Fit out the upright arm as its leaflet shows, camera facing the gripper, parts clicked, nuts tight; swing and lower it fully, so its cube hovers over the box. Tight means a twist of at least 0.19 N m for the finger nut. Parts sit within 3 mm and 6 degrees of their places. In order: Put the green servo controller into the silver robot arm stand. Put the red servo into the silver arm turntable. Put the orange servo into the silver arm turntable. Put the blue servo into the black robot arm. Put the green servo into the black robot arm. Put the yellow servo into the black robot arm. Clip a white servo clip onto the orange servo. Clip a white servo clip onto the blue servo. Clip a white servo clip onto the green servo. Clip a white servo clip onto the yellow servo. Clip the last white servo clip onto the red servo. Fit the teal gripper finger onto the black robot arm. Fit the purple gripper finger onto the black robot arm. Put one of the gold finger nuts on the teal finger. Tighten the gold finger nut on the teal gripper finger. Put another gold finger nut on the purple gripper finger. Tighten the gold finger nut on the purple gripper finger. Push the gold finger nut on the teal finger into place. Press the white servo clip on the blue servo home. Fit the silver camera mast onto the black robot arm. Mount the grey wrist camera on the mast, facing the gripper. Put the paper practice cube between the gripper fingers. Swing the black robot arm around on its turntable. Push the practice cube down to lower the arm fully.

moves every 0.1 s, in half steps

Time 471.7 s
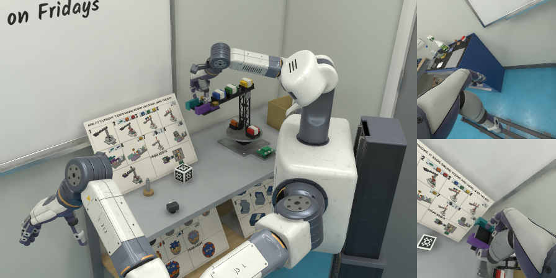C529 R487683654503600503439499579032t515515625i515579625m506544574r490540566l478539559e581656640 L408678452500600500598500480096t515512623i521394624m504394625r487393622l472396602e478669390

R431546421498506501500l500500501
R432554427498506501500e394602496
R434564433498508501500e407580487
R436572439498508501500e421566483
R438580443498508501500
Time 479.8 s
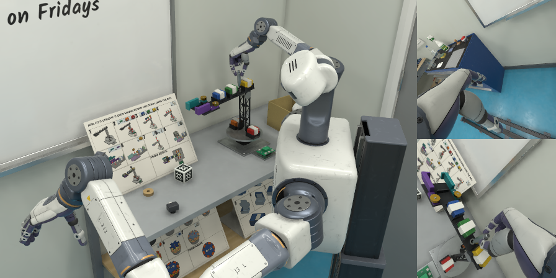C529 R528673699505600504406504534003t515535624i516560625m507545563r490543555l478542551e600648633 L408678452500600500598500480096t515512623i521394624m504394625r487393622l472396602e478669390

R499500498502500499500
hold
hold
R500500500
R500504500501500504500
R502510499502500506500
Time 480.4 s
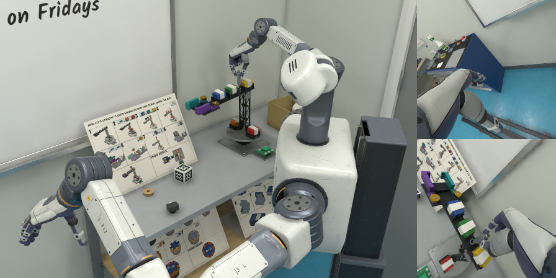C529 R528673699505600504406503534003t515535624i516560625m507545563r490543555l478542551e600648633 L408678452500600500598500480096t515512623i521394624m504394625r487393622l472396602e478669390

R503512498
R502512499
R500510500
R500510500
R500510500
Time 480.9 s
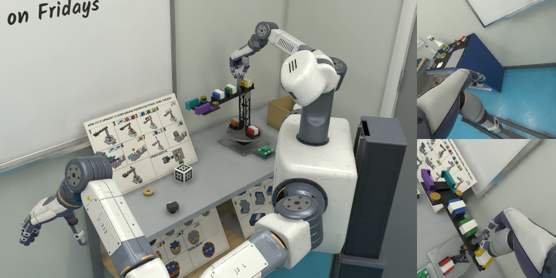C529 R528676699503600505406501534003t515535624i516560625m507545563r490543555l478542551e602649632 L408678452500600500598500480096t515512623i521394624m504394625r487393622l472396602e478669390

R500510500
R500510500
R500510500
R501510502
R503510501
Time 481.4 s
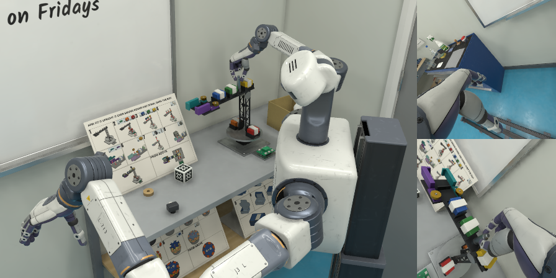C529 R528679699503600505406501534003t515535624i516560625m507545563r490543555l478542551e603649631 L408678452500600500598500480096t515512623i521394624m504394625r487393622l472396602e478669390

R503508501
R500506500
R501500502
R500500500
hold
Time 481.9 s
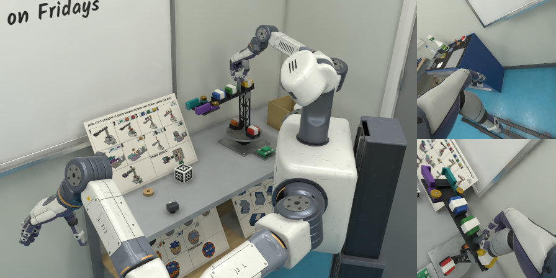C529 R528679699503600505406501534003t515535624i516560625m507545563r490543555l478542551e603649631 L408678452500600500598500480096t515512623i521394624m504394625r487393622l472396602e478669390

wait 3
Rt502513496i502486495
Rt501506498i501494498
Rt500499500i500501500
Rt500497500i500503500
Rt500496500i500504500
Rt500486500i500513500m500500502r500499502l500499501
Rt500485500i500513500m500500504r500498506l501498505
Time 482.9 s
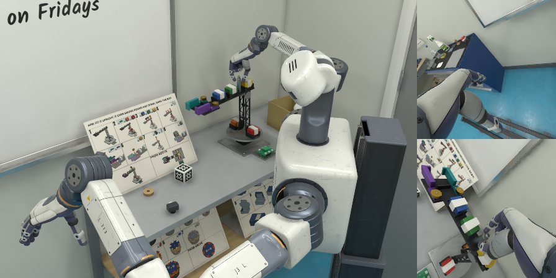C529 R529679699503600505406501534016t515526624i515569625m507545564r490543556l478541551e603649631 L408678452500600500598500480096t515512623i521394624m504394625r487393622l472396602e478669390

Rt500488500m499500506r500498505l500498504
Rt500495500m499500506r500497504l501498504
Rm499500506r500498504l500499504
Rm500499505l501499504
Rl500501503
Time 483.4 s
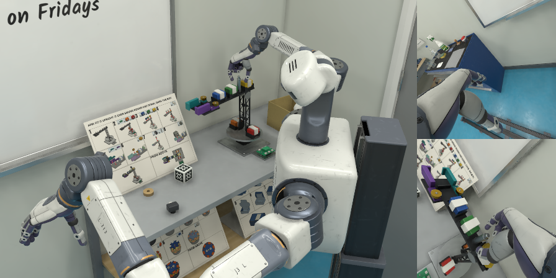C529 R528679699503600505406501534027t515518624i515576625m506544573r490539564l479539558e603649631 L408678452500600500598500480096t515512623i521394624m504394625r487393622l472396602e478669390

Rr500500502l501500502
R501484497m500500501l500500501
R501464490r500501501
R505466463499504503500r500501501
R508488430501508504500
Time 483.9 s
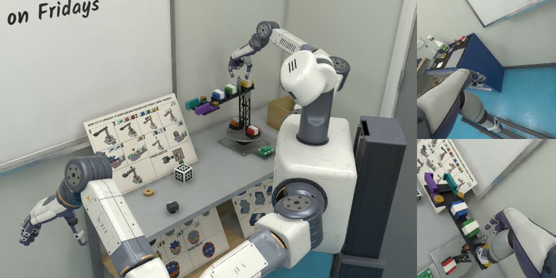C529 R529674694502600505407500535027t515518624i515576625m506544574r490540566l478539560e605648630 L408678453500600500598500480096t515512623i521394624m504394625r487393622l472396602e478669390

R513518405502510506500
R516540394502510506500
R510556395502508506500
R503564400501508504500
R495570405501508504500
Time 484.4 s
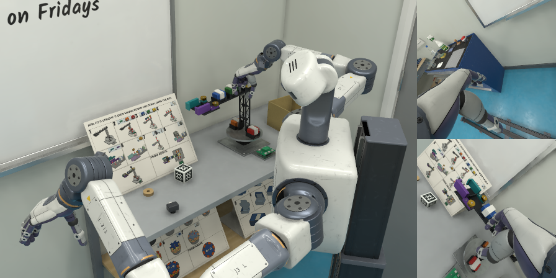C529 R531686669498600507410495543027t515518624i515576625m506544574r490540566l478539560e623644616 L408678452500600500598500480096t515512623i521394624m504394625r487393622l472396602e478669390

R490574408501508504500
R484578415501508504500
R479582418501508504500
R475586423501506504500e497496502
R472588425501506504500e494520516
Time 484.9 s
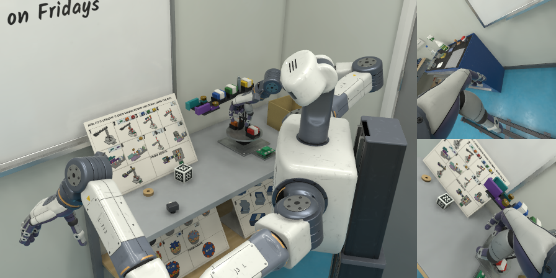C529 R526706649495600509413491548027t515518624i516576625m506544574r490540566l478539560e627640610 L408678452500600500598500480096t515512623i521394624m504394625r487393622l472396602e478669390

R469588427501506504500e490542528
R465588429501506504500e478560539
R462586432502506503500e471570546
R456584431502506503500e454570554
R454580430503508501500e434566563
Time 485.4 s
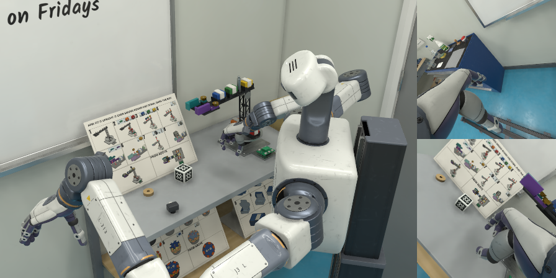C529 R517728631493599510416488553027t515518624i516576625m506544574r490540566l478539560e621654620 L408678452500600500598500480096t515512623i521394624m504394625r487393622l472396602e478669390

R451576429502510499500e411558571
R441570426502514499500
R436562425503516498500
R427552423504518495500
R422542422503520491500
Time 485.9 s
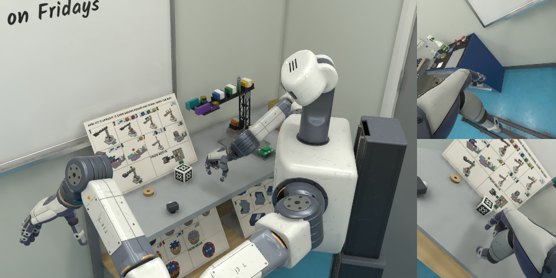C529 R501743613496599513423489563027t515518624i516576625m506544574r490540566l478539560e587665639 L408678452500600500598500480096t515512623i521394624m504394625r487393622l472396602e478669390

R413530423502522489500
R409518424503526486500
R405506426502528484500
R404496427503528483500e312508445
R403492430503528483500e334500430
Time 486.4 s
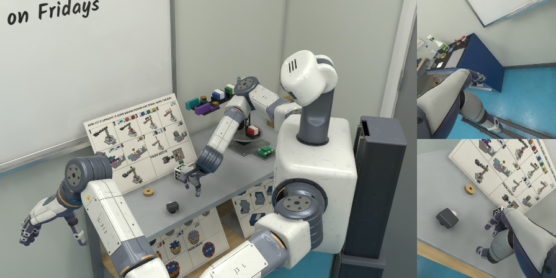C529 R479746595511598514439496579027t515518624i516576625m506544574r490540566l478539560e534669636 L408678452500600500598500480096t515512623i521394624m504394625r487393622l472396602e478669390

R403488430503528483500
R417496440501524487500
R439508454501518490500
R465510473500510493500
R485506488
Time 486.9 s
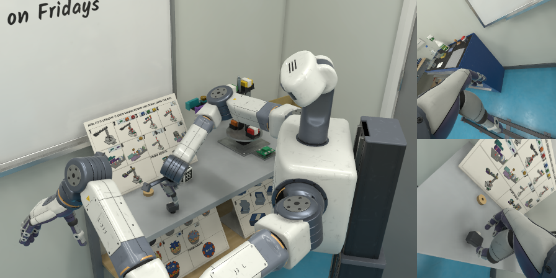C529 R464746583523596512452500588027t515518624i516576625m506544574r490540566l478539560e508671620 L408678452500600500598500480096t515512623i521394624m504394625r487393622l472396602e478669390

hold
hold
hold
R502524499501500502500t500501500i500499500
R502544499t500506499i500494499m500500499r500500499l501500499
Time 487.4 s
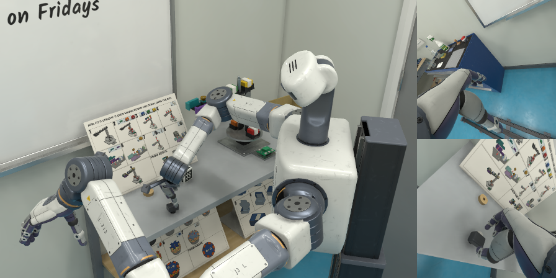C529 R464749583523597513452500588027t515518624i516576625m506544574r490540566l478539560e508672620 L408678452500600500598500480096t515512623i521394624m504394625r487393622l472396602e478669390

R502540499t500502500i500498500m500499500r500500501l501500500
R500516500t500505500i500495500m500500499r500500499l500500499
Rt500498501i500501501m500500501r500500501l500500501
hold
hold
Rt500505500i500494500
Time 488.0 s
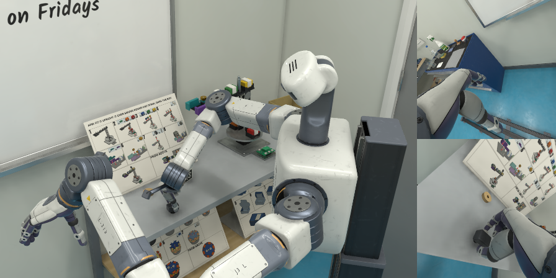C529 R464753583522597513452500588024t515520625i516574626m506544574r490540566l479539560e507675619 L408678452500600500598500480096t515512623i521394624m504394625r487393622l472396602e478669390

Ri499494500
Rt500506500i499494500
Rt500505500i500493500
Rt500505499i501493498m500500499r500500499l500500499
Rt501513497i502485496m500500497r500500497l500500498
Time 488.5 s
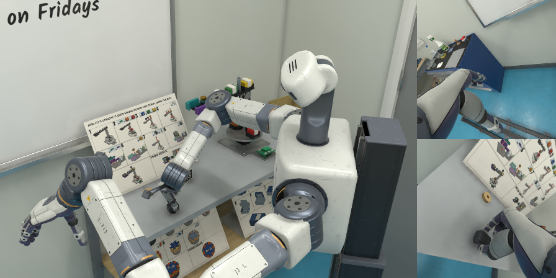C529 R464753583522597513452500588016t515525625i515568626m506544574r490540566l479539560e507675619 L408678452500600500598500480096t515512623i521394624m504394625r487393622l472396602e478669390

Rt501521494i503479493l501500497
Rt502523493i503479493m500500497r500500497
Rt502524493i503478493m500500497r500500497l501501497
Rt502523493m500500497r500500497
Rm500500497r500500497l500500498
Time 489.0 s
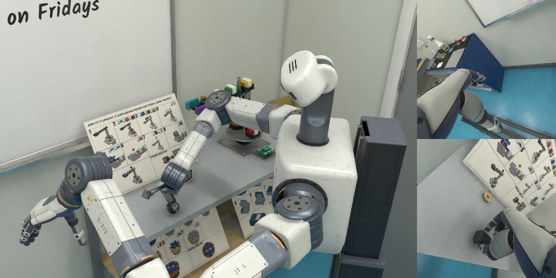C529 R464753583522597513452500588015t515526624i515567626m506544569r490540561l479540556e507675619 L408678452500600500598500480096t515512623i521394624m504394625r487393622l472396602e478669390

Rm500500497r500500497l500500498
R501492502
R503476505500498500500m500500497r500501497l500501498
R511456519502490499500e520466523
R524440539505480497500m500500497l500501498
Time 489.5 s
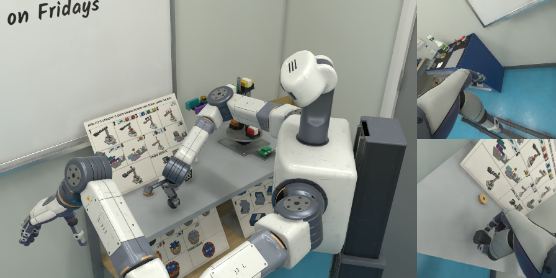C529 R465747585522596514448499585015t515526624i515567626m506544565r490541558l479540553e509672621 L408678452500600500598500480096t515512623i521394624m504394625r487393622l472396602e478669390

R535430556507470496500
R543424568508466494500m500501498r499501499
R545422571507464496500
R546418573507462496500l500501499
R546418573504462495500i504477492r500501499e636464553
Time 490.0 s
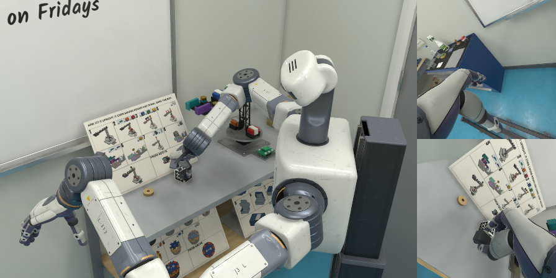C529 R475728602520594526425497566015t515526624i515567626m506545563r490542557l478541551e531660635 L408678452500600500598500480096t515512623i521394624m504394625r487393622l472396602e478669390

R544418574501464494500e646476542
R544420574498464494500e659492534
R545420576496464493500
R544418577496462493500
R544418577494462494500
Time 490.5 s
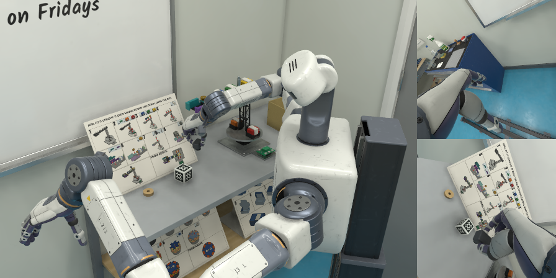C529 R486707621515594529408503539015t515526624i515567626m506545563r490542556l478542551e569660642 L408678452500600500598500480096t515512623i521394624m504394625r487393622l472396602e478669390

R543420579493462493500
R544424581493462493500
R546428584494462494500
R548432586494462494500
R549438588495460496500e536530486
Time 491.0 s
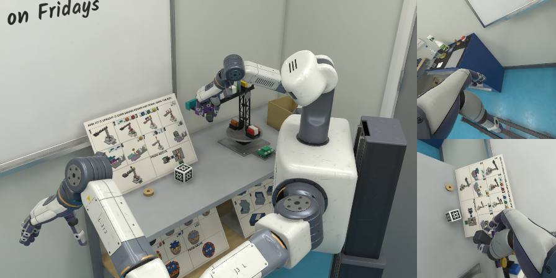C529 R498689642511596527401509508015t515526624i515567626m506545563r490542556l478542551e592669637 L408678452500600500598500480096t515512623i521394624m504394625r487393622l472396602e478669390

R551444591497458495500e522524490
R553450594498458497500e514518493
R553452597498460497500e502502499
R553456597499460498500e491496504
R553458597500460500500e479490509
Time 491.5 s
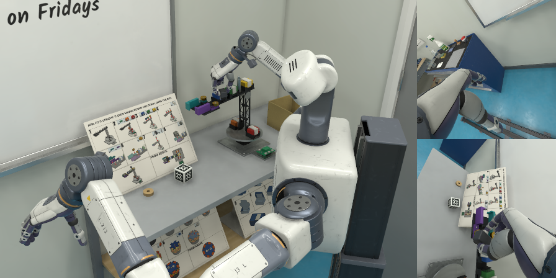C529 R511677665502596527404510473015t515526624i515567626m506545563r490542556l478542551e594672636 L408678452500600500598500480096t515512623i521394624m504394625r487393622l472396602e478669390

R553458597500460500500
R552458600500462500500
R550460601498464501500
R550462601499464503500
R544470588501468502500
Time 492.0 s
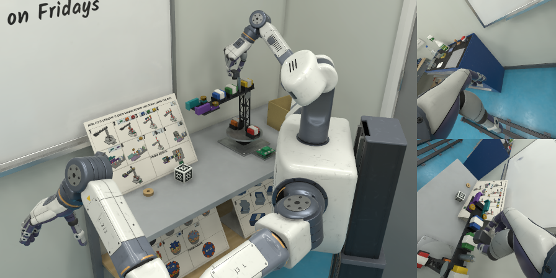C529 R523667690491597524418506444015t515526624i515567626m506545563r490542556l478542551e584664640 L408678452500600500598500480096t515512623i521394624m504394625r487393622l472396602e478669390

R536484569503474501500
R523494545502482499500
R512498521
hold
hold
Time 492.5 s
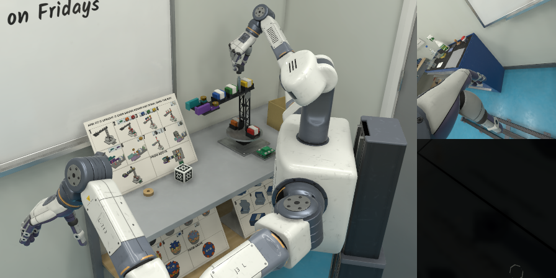C529 R527665697488596523424506435015t515526624i515567626m506545563r490542556l478542551e575656641 L408678452500600500598500480096t515512623i521394624m504394625r487393622l472396602e478669390

hold
R498502501 L500498500
L500494500
Re507496500 L500490500e500490500
Re512492499 L500484500e500482500
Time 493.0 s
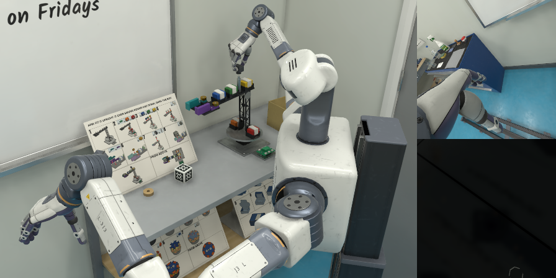C529 R527666698488596524424507435015t515526624i515567626m506545563r490542556l478542551e575656641 L408676452500600500598500480096t515512623i521394624m504394625r487393622l472396602e478668391

Re516490499 L500478500e502476499
R502502499t501522493r500501500e518488498 L502474499e502472499
Re518486498 L500468500e500468500
Re519482497 L500464500e500464500
Re519480497 L500460500e500462500
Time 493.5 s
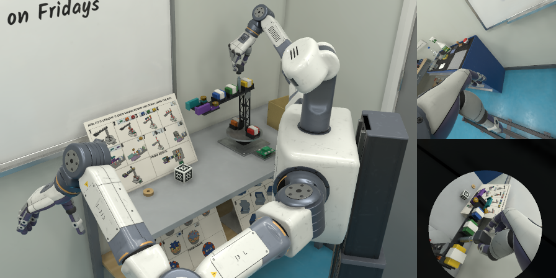C529 R527666698489596524424507435015t514526624i515567626m506545563r490543556l478542551e579653641 L408669452500600500598500480096t515512623i521394624m504394625r487393622l472396602e478661390

Re519478497 L500456500e498460501
Re517478496 L500454500e497460502
Re517480496 L500460500e499462503
Re515478497 L500462500e500464500
Re515476497 L500466500e500466500
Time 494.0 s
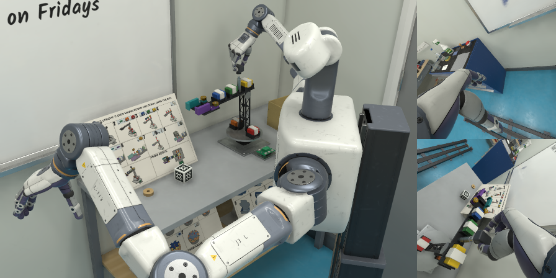C529 R527666698489596524424507435015t514526624i515567626m506545563r490543556l478542551e584647640 L408658452500600500598500480096t515512623i521394624m504394625r487393622l472396602e478651391

Re514476496 L500466500e500466500
Re512476497 L500466500e500466500
Re512474497 L500464500e500464500
Re514470496 L500462500e500462500
Re514466496 L500460500e502458499
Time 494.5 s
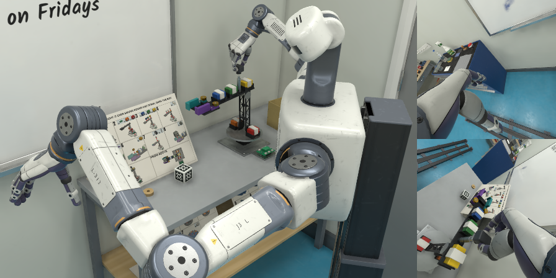C529 R527666698489596524424507435015t514526624i515567626m506545563r490543556l478542551e587641639 L408649452500600500598500480096t515512623i521394624m504394625r487393622l472396602e478642391

Re514464496 L500462500e503456498
Re512464497 L500466500e502458496
R500498500e509470496 L500472500e503466498
Re506478498 L500476500e502476499
L500480500e500482500
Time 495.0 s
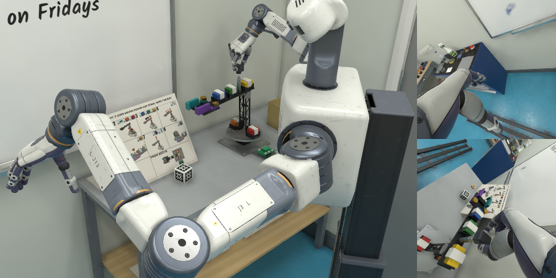C529 R527666698488596524424507435015t514526624i515567626m506545563r490543556l478542551e590633638 L408642452500600500598500480096t515512623i521394624m504394625r487393622l472396602e478633390

L500488500e500490500
Le500494500
L500496500
hold
hold
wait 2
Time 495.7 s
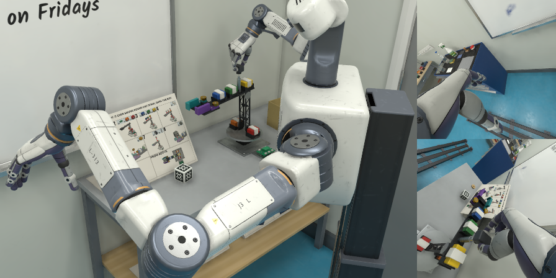C529 R527666698488596524424507435015t514526624i515567626m506545563r490543556l478542551e590632638 L408640452500600500598500480096t515512623i521394624m504394625r487393622l472396602e478631390

R502502499498500497500
R502504496495500496500
R502508496
R502510499
R503512501 L500500500
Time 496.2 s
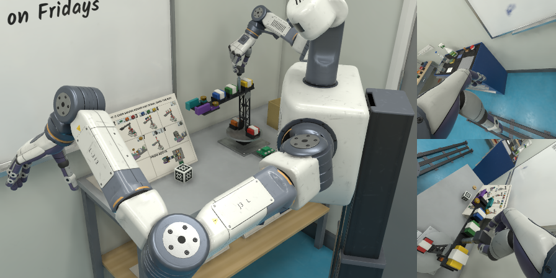C529 R528667697490597522424507435015t514526624i515567626m506545563r490543556l478542551e590631638 L408640452500600500598500480096t515512623i521394624m504394625r487393622l472396602e478631390

R501512502
R501512502
R500510500
R500512500
R498500501
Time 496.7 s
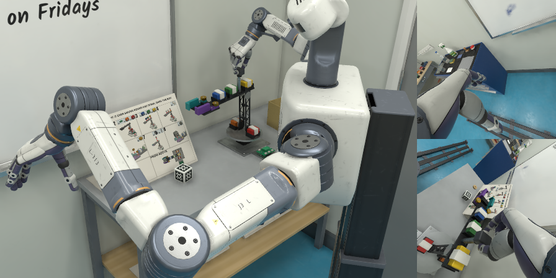C529 R528669697490597522424507435015t513525624i515566625m506545563r490543556l478542551e590631638 L408640452500600500598500480096t515512623i521394624m504394625r487393622l472396602e478631390

R499500503t503523493i503479493
hold
hold
hold
hold
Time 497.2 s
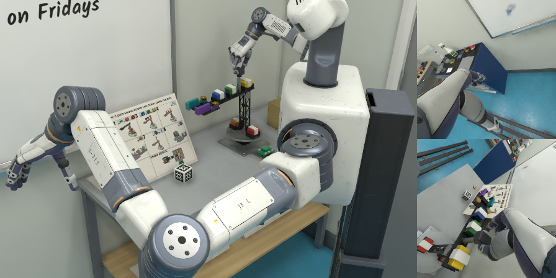C529 R528669697490597522424507435015t514525624i515566625m506545563r490543556l478542551e590631638 L408640452500600500598500480096t515512623i521394624m504394625r487393622l472396602e478631390

hold
R500500500
R500498500499502498500
hold
R502498499
R502502499
R502506499
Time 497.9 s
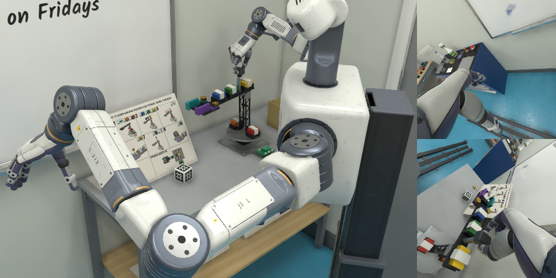C529 R528669697491597521424507436015t514525624i515566625m506545563r490543556l478542551e590631638 L408640452500600500598500480096t515512623i521394624m504394625r487393622l472396602e478631390

R500508500
R501510502t504523493
R498502501
R499500503
hold
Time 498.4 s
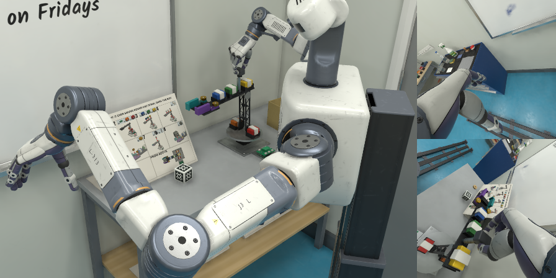C529 R528669697491597522424507436015t515525624i515566625m506545563r490543556l478542551e590631638 L408640452500600500598500480096t515512623i521394624m504394625r487393622l472396602e478631390

hold
hold
hold
hold
R501504502
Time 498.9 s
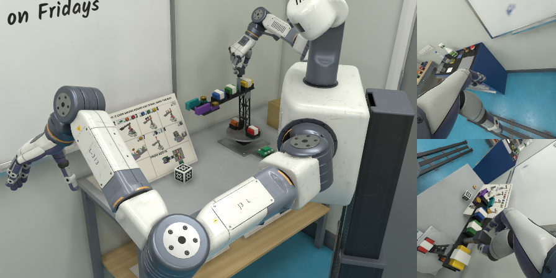C529 R528669697491597521424507436015t515525624i515566625m506545563r490543556l478542551e590631638 L408640452500600500598500480096t515512623i521394624m504394625r487393622l472396602e478631390

hold
R501506502
hold
hold
R501508502
R501506502
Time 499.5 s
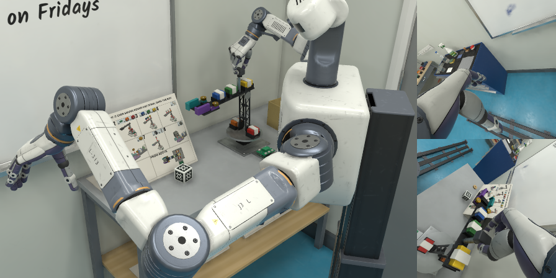C529 R528669697491597522424507436015t515526624i515566625m506545563r490543556l478542551e590631638 L408640452500600500598500480096t515512623i521394624m504394625r487393622l472396602e478631390

R501504502
hold
R499502503
R498500504
R499502503
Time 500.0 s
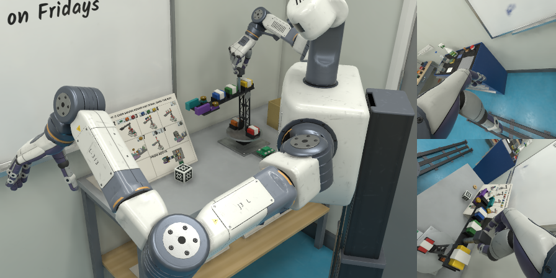C529 R528669697491597522424507436015t515526624i515566625m506545563r490543556l478542551e590631638 L408640452500600500598500480096t515512623i521394624m504394625r487393622l472396602e478631390

R501500502
R503500501
R503502501498500501500
R503504501
R502506499
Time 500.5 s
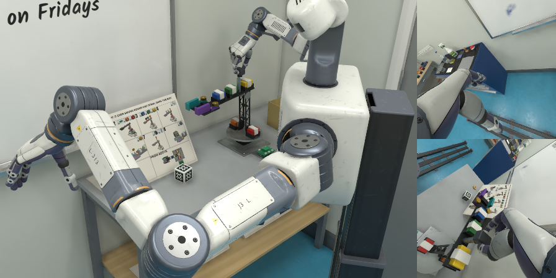C529 R528669697490597521424506436015t515525624i515566625m506545563r490543556l478542551e590631638 L408640452500600500598500480096t515512623i521394624m504394625r487393622l472396602e478631390

R501506502
R499506503
hold
R500504500
R503502501
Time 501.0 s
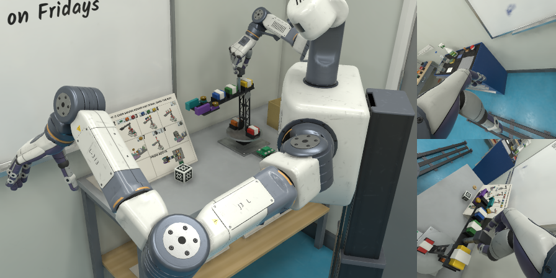C529 R528669697490597521424506436015t515525624i515566625m506545563r490543556l478542551e590631638 L408640452500600500598500480096t515512623i521394624m504394625r487393622l472396602e478631390

R503502501t502523493
R501500497
R498502497
R499504498
R500504500
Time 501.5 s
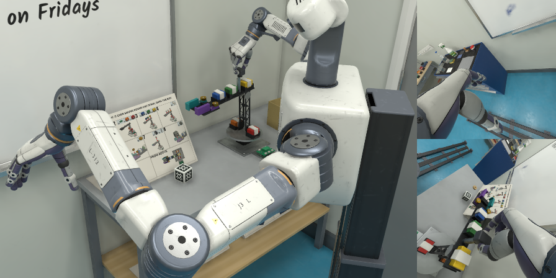C529 R528669697490597521424506436015t515525624i515566625m506545563r490543556l478542551e590631638 L408640452500600500598500480096t515512623i521394624m504394625r487393622l472396602e478631390

hold
R500506500
R498506501
R497504502
R498502501
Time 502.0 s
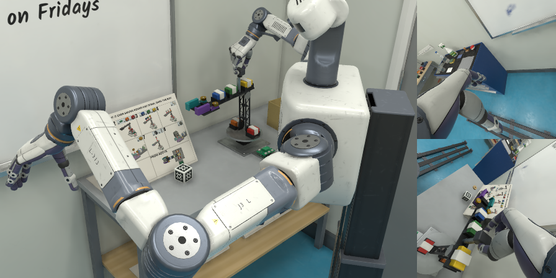C529 R528669696490597521424506436015t514525624i515566625m506545563r490543556l478542551e590631638 L409640452500600500598500480096t515512623i521394624m504394625r487393622l472396602e478631390

R500504500
hold
R501506502
R501508502
R498506501
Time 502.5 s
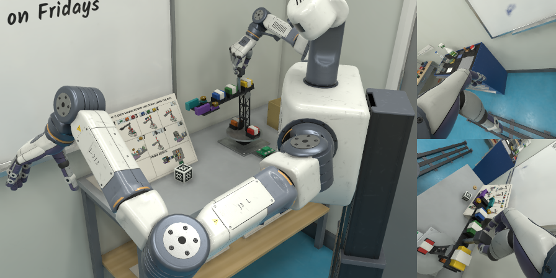C529 R528669696490597521424506436015t514526624i515566625m506545563r490543556l478542551e591631638 L408640452500600500598500480096t515512623i521394624m504394625r487393622l472396602e478631390

R495504503
R498504504
hold
R501506502
R499508503
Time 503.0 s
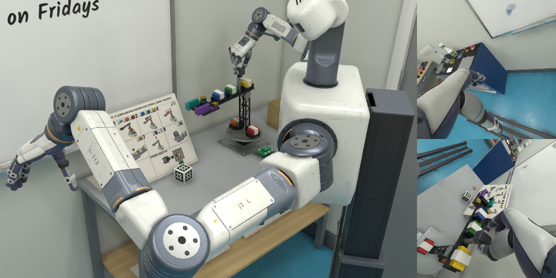C529 R528669696490597521424506436015t514526624i515566625m506545563r490543556l478542551e590631638 L408640452500600500598500480096t515512623i521394624m504394625r487393622l472396602e478631390

hold
hold
R496504508
hold
R497504507
